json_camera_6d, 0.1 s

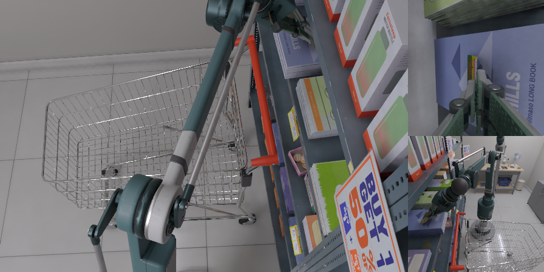R 324 -321 1284, 75 29 60, -66 38 64, 0. Camera 2381, -6 -42 -91
{"arm": {"position": [0.324, -0.321, 1.284], "rotation": [0.041, 0.875, -0.482, -0.664, 0.385, 0.641], "gripper": 0.000}}

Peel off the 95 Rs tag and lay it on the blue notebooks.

{"arm": {"position": [0.325, -0.320, 1.286], "rotation": [0.042, 0.878, -0.476, -0.668, 0.379, 0.640], "gripper": 0.015}}
